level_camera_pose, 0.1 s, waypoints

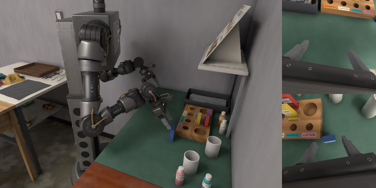R 153 559 778, 54 83 -12, -21 -1 -98, 70. L 103 544 1168, 55 75 -36, -54 0 -84, 110. Base. Camera 668, 1 45 89, 100 -1 0
R538640445554583488479499402070 L526636542555575464446500416110 B500500500

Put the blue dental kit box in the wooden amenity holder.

R537640445554583487477500403070 L526636542555576465446500416110
